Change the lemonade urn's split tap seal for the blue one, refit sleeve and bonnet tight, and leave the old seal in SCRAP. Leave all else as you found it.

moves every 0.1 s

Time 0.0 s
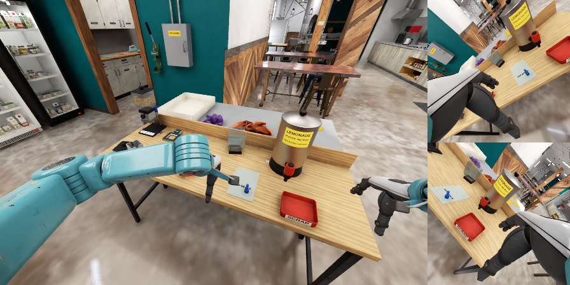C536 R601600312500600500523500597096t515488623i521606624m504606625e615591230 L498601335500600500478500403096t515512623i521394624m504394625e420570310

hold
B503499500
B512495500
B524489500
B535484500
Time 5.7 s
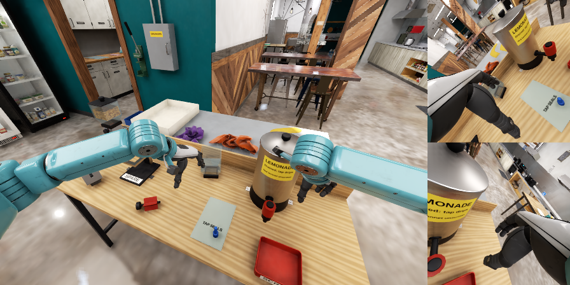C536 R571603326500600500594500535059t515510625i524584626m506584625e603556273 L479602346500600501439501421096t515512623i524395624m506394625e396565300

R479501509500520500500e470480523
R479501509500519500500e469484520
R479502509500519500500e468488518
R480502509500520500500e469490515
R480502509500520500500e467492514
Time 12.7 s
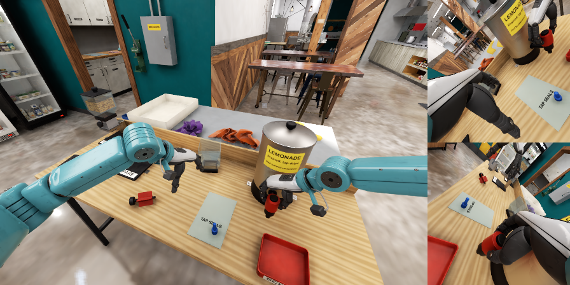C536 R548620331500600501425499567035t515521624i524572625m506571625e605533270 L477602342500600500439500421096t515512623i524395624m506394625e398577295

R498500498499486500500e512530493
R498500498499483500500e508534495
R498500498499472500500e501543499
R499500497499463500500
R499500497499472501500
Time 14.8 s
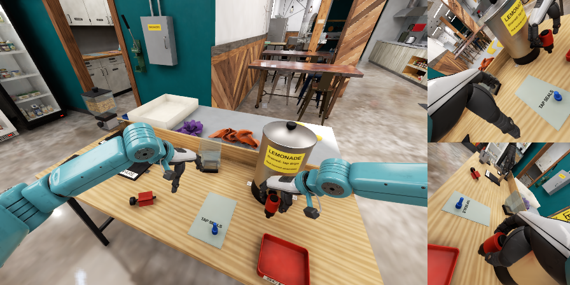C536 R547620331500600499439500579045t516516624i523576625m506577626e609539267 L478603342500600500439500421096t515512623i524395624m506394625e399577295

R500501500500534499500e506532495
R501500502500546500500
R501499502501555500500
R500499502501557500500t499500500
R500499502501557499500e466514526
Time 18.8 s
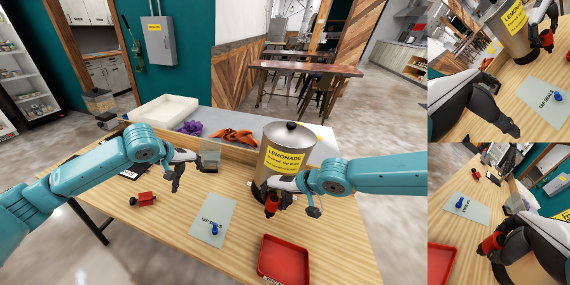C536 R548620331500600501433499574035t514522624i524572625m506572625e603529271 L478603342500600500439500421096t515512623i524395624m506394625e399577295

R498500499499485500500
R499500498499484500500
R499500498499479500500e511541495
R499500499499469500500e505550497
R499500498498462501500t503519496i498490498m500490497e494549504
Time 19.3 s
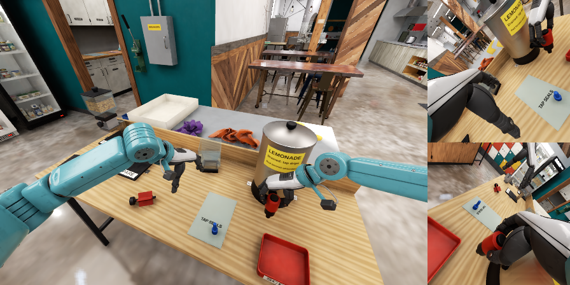C536 R548619332501600501411500545035t515521624i524571625m506571625e609546268 L477603342500600500439500421096t515512623i524395624m506394625e399577295

R499500498498470501500
R499500498499485501500
hold
hold
hold
R499500498499501500500t502512498i499493499m500493498
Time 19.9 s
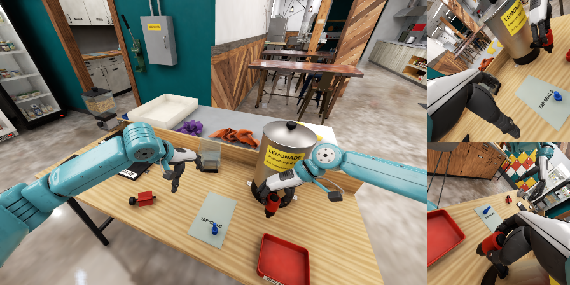C536 R548619331499600501402499518035t515521624i524572625m506571625e606554270 L477602342500600500439500421096t515512623i524395624m506394625e399577295

R499500498499503500500t500503500i500498500m500498500
R499500498499506500500t500499500i500501500m500501500
R500500498499510500500t500499500i500502500m500502500
R500500498499520500500t501499500i500502500m500502500
R500500499500529500500t501498500i500503500m500502500e510479493
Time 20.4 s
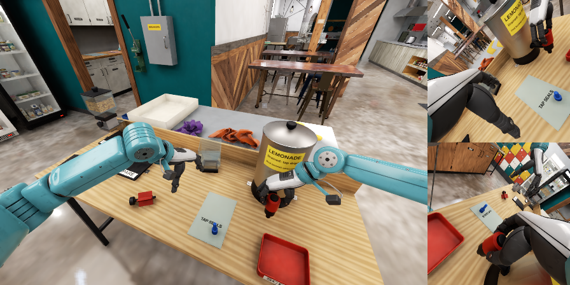C536 R548619331500600500406500534040t515519624i524574625m506574626e609552268 L477602342500600500439500421096t515512623i524395624m506394625e399577295

R500500500500534500500t501497500i500503500m500502500
R500500500500533500500t500498500
R499500499499531501500m500502500e501485499
R498500499499529501500e504503496
R500500500500530501500
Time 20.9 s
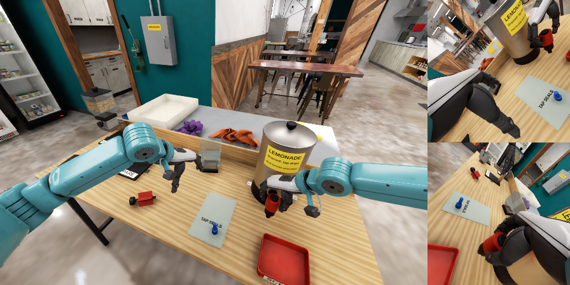C536 R548619331500600499439501579045t515517624i524577625m506577626e611543266 L478602342500600500439500421096t515512623i524395624m506394625e399577295

R500500501500535500500
R500499501500543500500m500500499
R500499502501549500500
R500499502501553500500
R500500501500556500500e468513525
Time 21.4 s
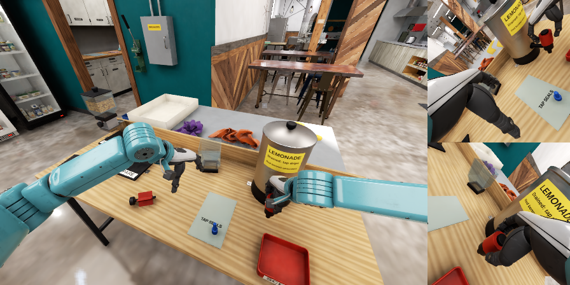C536 R548619331499600500512500599045t515517624i524577625m506577625e606552270 L477602342500600500439500421096t515512623i524395624m506394625e399577295

R500500501500557499500
R500500501500557499500
R500501500499557500500e456513522
R500501499499557500500e455504521
R500501499499557499500e455496519
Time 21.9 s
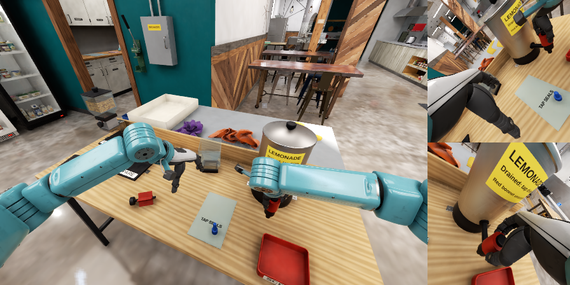C536 R548619331499600500591501542045t515517624i524577625m506577625e586557282 L477603342500600500439500421096t515512623i524395624m506394625e399577295

R500501499499557499500e457489516
R500499500499557500500e458487513
R499499500500547500500
R499499500500525499500e483498503
hold
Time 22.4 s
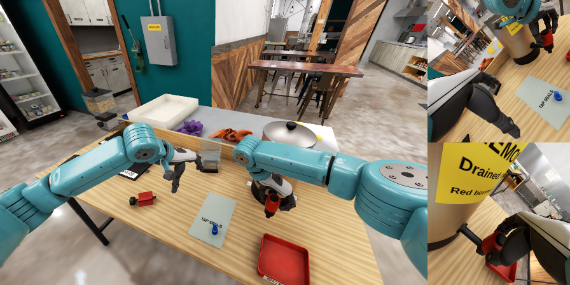C536 R548619331499600500592500460045t515517624i524577625m506577625e568554288 L478603342500600500439500421096t515512623i524395624m506394625e399577295

hold
hold
R501500501t500502500i500498500m500498500
R501500501500499500500t500505500i500495500m500496500
Rm500496500
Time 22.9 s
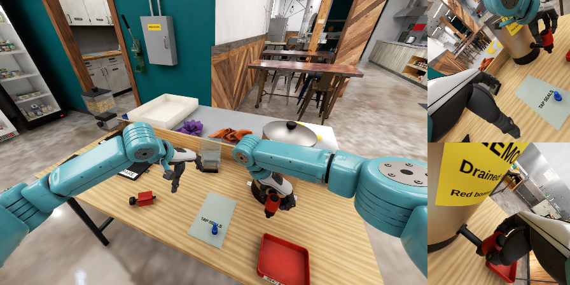C536 R548619331500600500592500461040t515519624i524574625m506574625e568553288 L477602342500600500439500421096t515512623i524395624m506394625e399577295

R500500500500498500500t500505500i500495500m500496500
Rt500499500i500499500m500496500
R500500500500495500500m500496500
R500500500500476501500t500502500i500498500m500501500
R500500500501455501500t500511498i499495499m500498499
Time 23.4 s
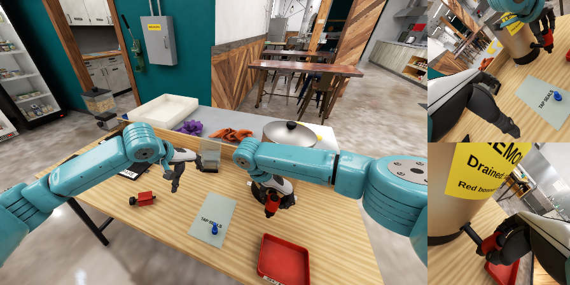C536 R548619331499600500599501484038t515519625i524573626m506572625e571552287 L477602342500600500439500421096t515512623i524395624m506394625e399577295

R500500500501445500500t501518497i499491498m500494498e535481492
R500500500500443500500t501521495i499489497m500490497
R500499500500443500500i499490498e538480487
R500499500500442500500i499489498
R500499500500442500500e541484479
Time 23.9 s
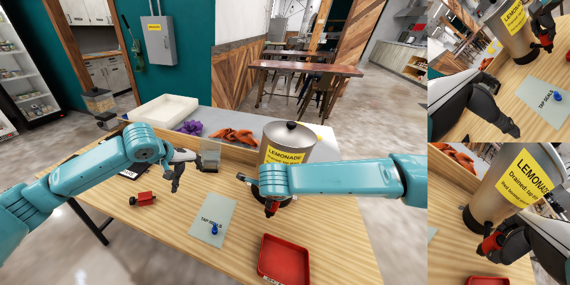C536 R548619331500600500564500577035t515521624i524571625m506571625e590543281 L477602342500600500439500421096t515512623i524395624m506394625e399577295

R499500499500443501500
R499500499500443501500e538488474
R499500499500443500500
R499500499499447500500
R499500498499452501500e507479491
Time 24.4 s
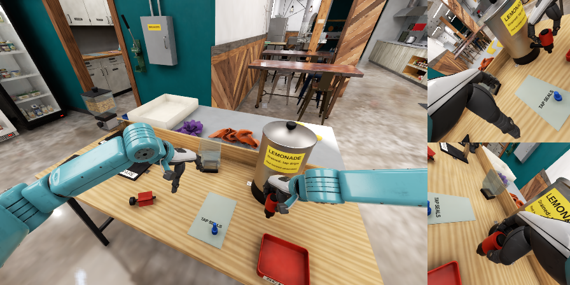C536 R548619331500600500471500596034t515522624i525572626m506572625e606537270 L477603342500600500439500421096t515512623i524395624m506394625e399577295

R499500498499460501500
R499500498500471501500
R500500499500480501500e489485506
R500500500500484500500e499503502
R499500500499484500500t504518496m500489497
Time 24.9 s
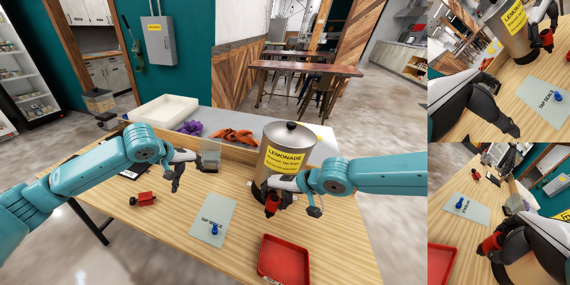C536 R548619331500600501433499574034t514522624i525572626m506572625e604529270 L478602342500600500439500421096t515512623i524395624m506394625e399577295

R499500500499484500500
R499500499499482500500
R499500499500475499500e508542496
R499500499500466500500e501551499
R500500499499462501500e491544505
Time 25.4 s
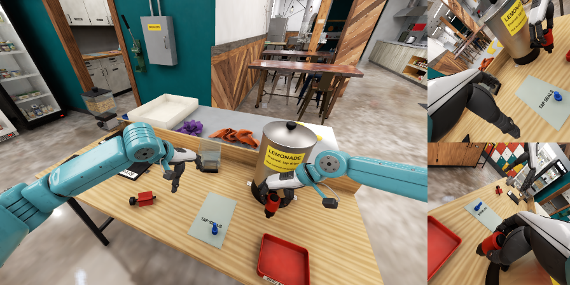C536 R548619331500600501409500541035t515521624i524571626m506571625e609548268 L477602342500600500439500421096t515512623i524395624m506394625e399577295

R500500499499474501500
R499500499500489500500
hold
R499500498500500500500
hold
hold
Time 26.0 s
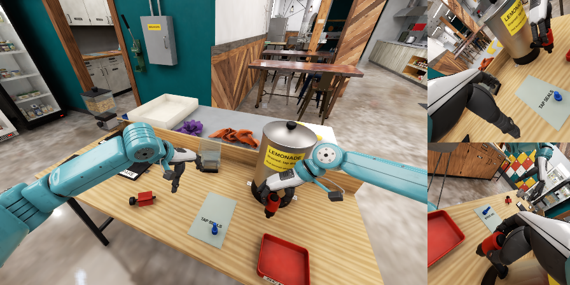C536 R548619331499600501402499519034t515521624i524571626m506571625e606554269 L477602342500600500439500421096t515512623i524395624m506394625e399577295

R500500499499501500500t501510498i499495499m500495499
R500500499499502500500t501500500i500500501m500499500
R500500499500505500500t500499500i500501500m500501500
R500500499500510499500t500499500i500501500m500502500
R500500499500520499500t501498500i500502500m500502500e510487492
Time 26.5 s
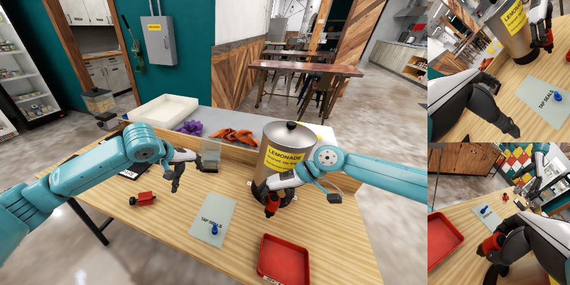C536 R548619331500600500404500529039t515519624i525573626m506574626e607553269 L477602342500600500439500421096t515512623i524395624m506394625e399577295

R500500500500530499500t501497500i500503500m500502500
R500500500500534500500t501496500i500504500m500504500e507473495
R500500500500533501500t500498500
R500500499499530501500m500501500e502483498
R499500499499529501500e504503496
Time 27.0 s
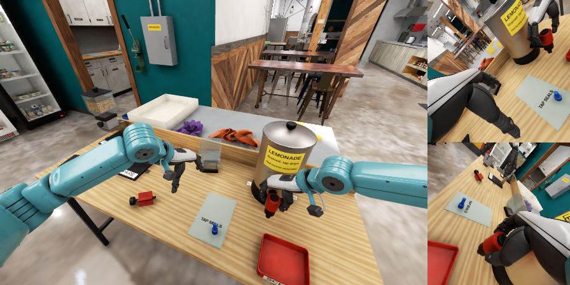C536 R548619331500600499435500576046t515516624i525577626m506577626e611542266 L478603342500600500439500421096t515512623i524395624m506394625e399577295

R499500500500530500500
R500500501500536500500m501500500
R500499502500543500500i499500499
R500499502501549500500t500501500
R500499501501553500500
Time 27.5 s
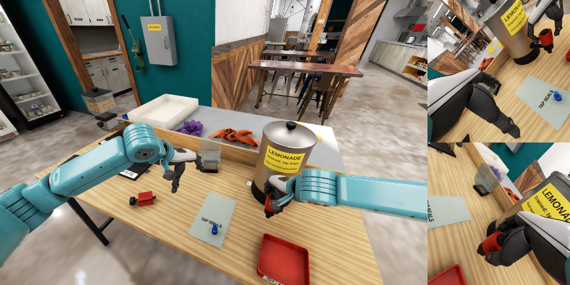C536 R548619331499600500502500600045t515516624i524577625m507577626e609550268 L477603342500600500439500421096t515512623i524395624m506394625e399577295

R500500501500556500500e468513525
R500500501500557500500
R500500501500557499500
R500501500499557499500e456513523
R500501499499557500500e454503522
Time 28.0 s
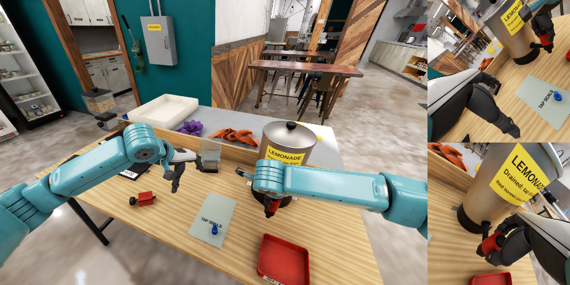C536 R548619331499600500586501551045t515517624i524577625m507577626e590557280 L477603342500600500439500421096t515512623i524395624m506394625e399577295

R500501499499557500500e456495519
R500500499499557499500e456489516
R500500500499557499500e457489513
R499499500500547500500e468493508
R500499500500525500500
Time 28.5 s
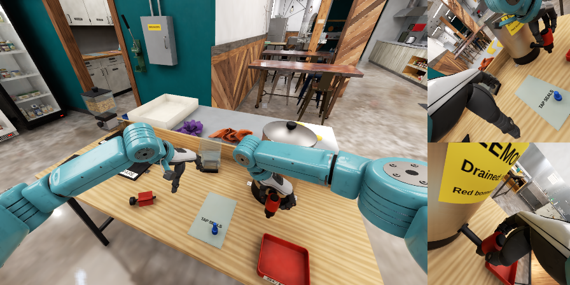C536 R548619331499600500592501462045t515517624i524577625m507577626e570554287 L478603342500600500439500421096t515512623i524395624m506394625e399577295

R501500500
hold
hold
Rt500502500i500498500m500497500
R500500500500499500500t500505500i500496500m500494500
R500500500500498500500i500496500
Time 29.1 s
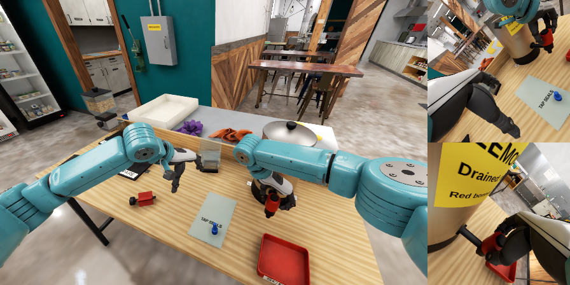C536 R548619331499600500592500461042t516518624i524576625m507574626e569554288 L478602342500600500439500421096t515512623i524395624m506394625e399577295

Rt499500500i500496500m500494500
Ri500496501m500499500
R500500500500495500500i500496500
R499500501500476500500i500495500
R499500501501455500500t500508499i500497499m500495498e526485496
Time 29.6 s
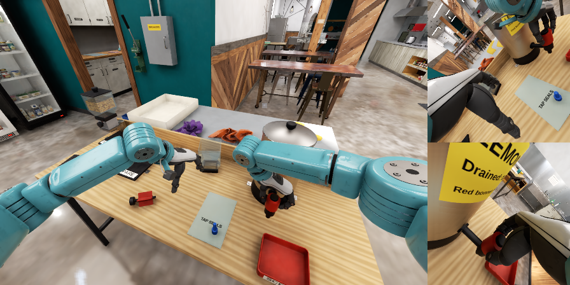C536 R548619331500600500595500468039t515518625i524572626m507572626e571553287 L477602342500600500439500421096t515512623i524395624m506394625e399577295

R500500500501445501500t501515497i499493498m499491497
R499500500500442501500t502521495i499490497m499488496
R499499500500442500500e537481487
R499499500500442500500i499490498
R499499500500443500500t501519496e540484480
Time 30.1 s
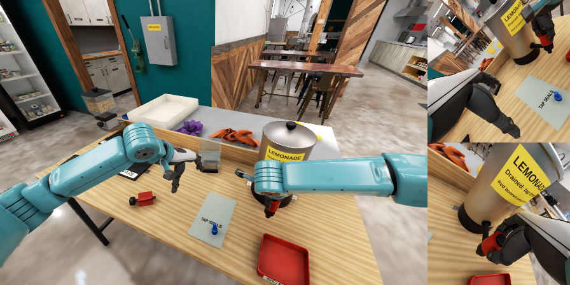C536 R548619331500600500572500570035t515521624i524571625m506570625e590544281 L477603342500600500439500421096t515512623i524395624m506394625e399577295

R499499499500443501500i499489498
R499499499500442501500e538488474
R498499499500443501500
R498500498500447500500e520485482
R498501498499452501500
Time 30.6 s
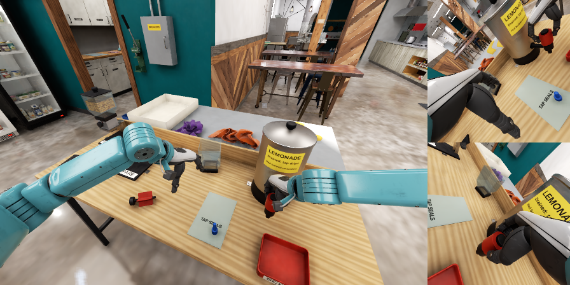C536 R548619331500600500488500599035t515521624i524572625m506571625e606537270 L477602342500600500439500421096t515512623i524395624m506394625e398577295

R499500498499460501500
R499500498499471501500
R500500499500479500500e490485505
R499500499500483500500
R499500499500483500500
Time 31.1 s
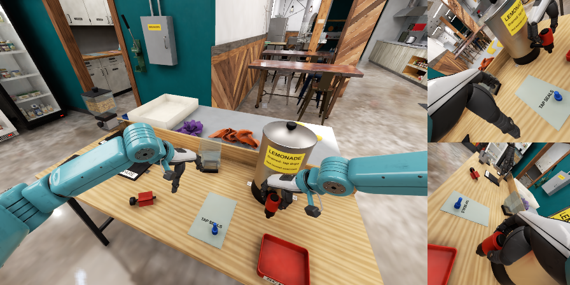C536 R548619331500600501433499574035t514521624i524572626m506571625e604529270 L478603342500600500439500421096t515512623i524395624m506394625e399577295

R499500499499483500500e516534493
R499500499499481500500
R499500499499472500500e507547497
R500500499499463500500e498551501
R500500499499464501500t502517496i499491498m500490497
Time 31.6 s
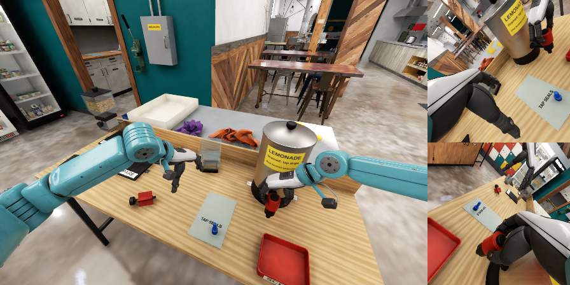C536 R548618331500600500407500537035t514521624i524571625m506570625e609550268 L477602342500600500439500421096t515512623i524395624m506394625e399577295

R500500499500479501500t502519496i499489498m500489497
hold
Rt502517496i499490498m500490497
R500500499499500500500t502519495m500489496
hold
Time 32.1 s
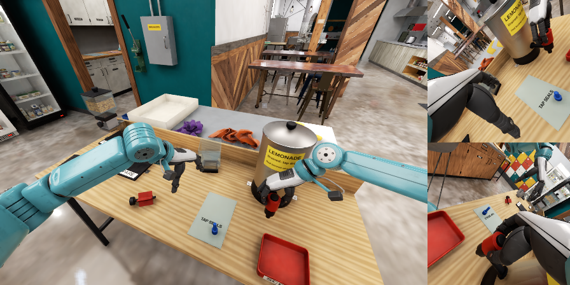C536 R548618331499600500402499519035t514521624i524571626m506570626e606554270 L477603342500600500439500421096t515512623i524395624m506394625e399577295

Rt502519496i499489497
Rt502516497i499491498m500491497
R500500499500501500500t501507499i500496499m500496499
R500500499500502500500t500499500i500501500m500501500
R500500499500505499500i500502500
R500500499500509499500t500499500i500502500m500502500
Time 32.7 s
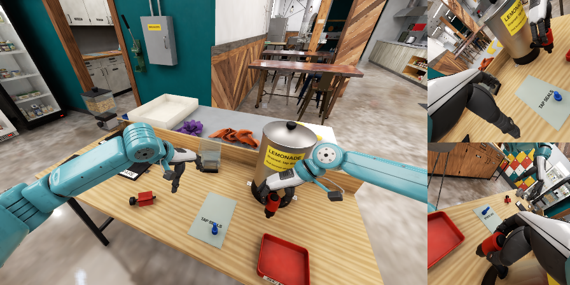C536 R548618331499600500402499522038t513519624i524572626m506572626e607553269 L477603342500600500439500421096t515512623i524395624m506394625e399577295

R500500499500518500500t501498500i500502500m500502500
R501500500500528500500t501496500i500504500m500504500e511483492
R501500500500533500500t501496500
R500500500500533500500t500499500
R499500499499531501500i500502500m500502500e502481498
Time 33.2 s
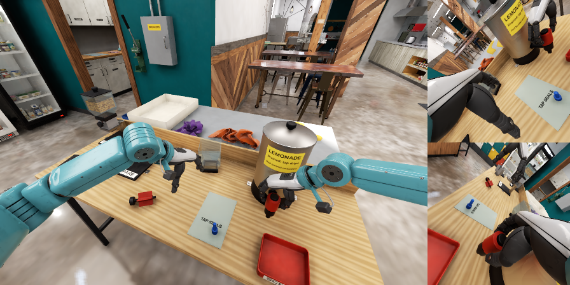C536 R548619331501600500422500563046t514515624i524577626m506576626e611544266 L477602342500600500439500421096t515512623i524395624m506394625e399577295

R498499499499530501500t500501500i500501500e503498497
R499500500500531500500t501501500m500501499e505516495
R500500501500538500500i500499500e502531496
R501500502500549500500
R501499502501556500500
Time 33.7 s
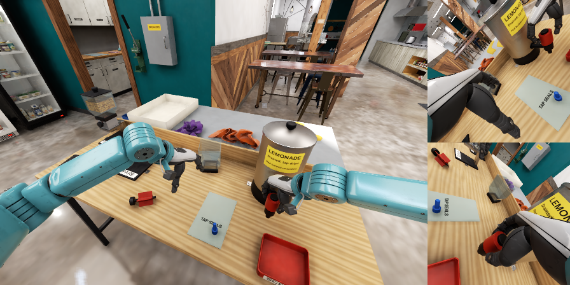C536 R548619331500600498477501597046t515516624i524577626m506577625e611552266 L477602342500600500439500421096t515512623i524395624m506394625e399577295

R500499502501557500500
R500499501500557499500e465513527
R500500500500557499500e459507529
R500500500500558499500
R500501500499558499500e454503524
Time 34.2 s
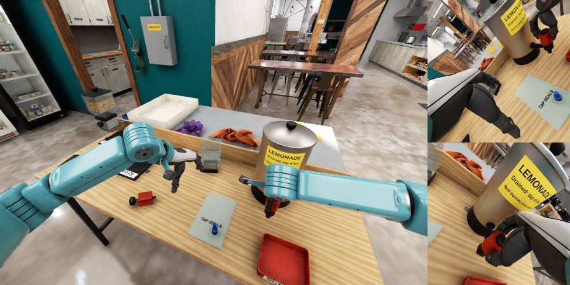C536 R548618331499600501571500570046t515516624i524577626m506577625e594559278 L478602342500600500439500421096t515512623i524395624m506394625e399577295

R499501499498557499500e452490524
R500500500499557499500e454483521
R500499500500557499500e457484516
R500499500500556499500e460488511
R500499500500540500500
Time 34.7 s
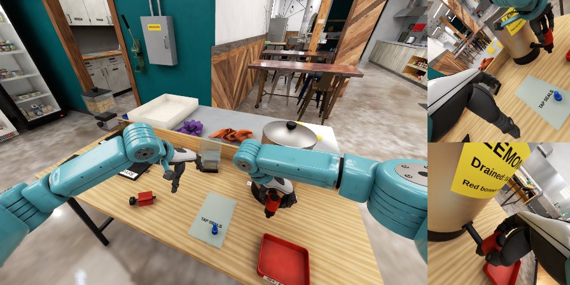C536 R548618331499600500599501485046t515516624i524577626m506577625e571553287 L477602342500600500439500421096t515512623i524395624m506394625e399577295

R500500501500518500500
hold
R500500500
hold
Rt500504500i500495500m501497500
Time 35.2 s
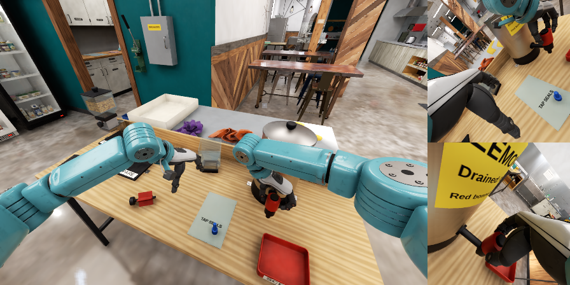C536 R548618331500600500592500460046t515516624i524577626m506577625e568554288 L478602342500600500439500421096t515512623i524395624m506394625e399577295

R500500500t500505500i500494500m501496500
R500500500500499500500i500494500m500496500
Rt500499500i500494500m500496500
R500500500500499500500i500499499m500495500
R500500500500498500500
